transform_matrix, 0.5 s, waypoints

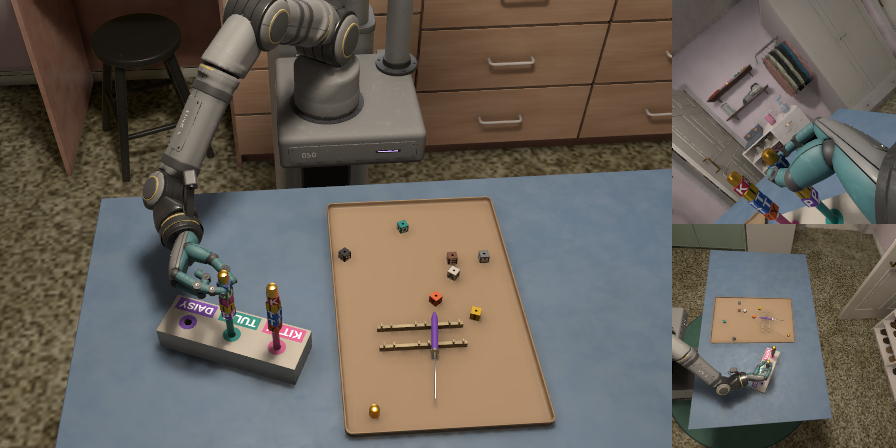R 630 -187 999, 58 81 -4, 81 -59 -4, 5, tips 12 25 104, 13 48 105, 6 37 54. Base. Camera 1356 -87 1852, -70 6 -71, 8 100 0
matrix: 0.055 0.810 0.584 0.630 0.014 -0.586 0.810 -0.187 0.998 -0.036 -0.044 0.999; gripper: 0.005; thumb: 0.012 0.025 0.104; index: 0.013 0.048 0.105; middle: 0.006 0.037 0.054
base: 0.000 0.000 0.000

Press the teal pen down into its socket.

matrix: 0.006 0.810 0.586 0.623 -0.001 -0.586 0.810 -0.189 1.000 -0.006 -0.002 1.001; gripper: 0.000; thumb: 0.015 0.039 0.100; index: 0.015 0.037 0.101; middle: 0.006 0.038 0.053
